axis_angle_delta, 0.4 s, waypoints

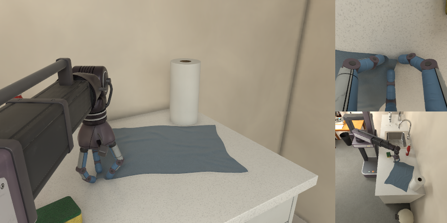R 401 561 923, 1 0 -100, -80 60 -1, 31, tips 0 -23 145, 20 13 145, -20 11 144. Camera 250 -27 1330, 48 80 -37, 86 -51 1

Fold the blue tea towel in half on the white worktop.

position: 0.1 0.1 -0.3; rotation: -0.22 0.95 -0.21 0.3; gripper: 0.0; thumb: 0.0 2.0 -0.9; index: -2.4 -1.5 -1.3; middle: 2.3 -1.3 -1.2
